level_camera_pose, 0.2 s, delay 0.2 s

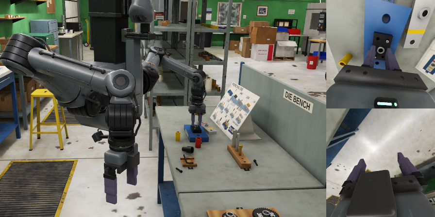R -99 468 772, 0 100 0, -42 0 -91, 94. L 218 654 1841, 0 100 0, 99 0 10, 30. Base. Camera 730, 1 29 96, 100 -3 0
R475617443500600500458500409094 L554664710500600500599500510030 B500500500

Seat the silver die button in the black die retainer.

L554663710500600500599500510009
